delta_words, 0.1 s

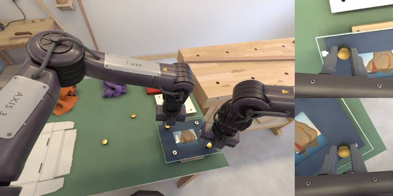R 246 544 210, 0 100 0, 94 0 -33, 22. L 88 544 296, 0 100 0, 100 0 -4, 22. Base. Head 2 50. Camera 602, 0 77 64, 100 0 0

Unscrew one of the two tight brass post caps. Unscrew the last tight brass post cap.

R near 1 ccw 30 close 21 L near 1 ccw 30 close 22 B500500500
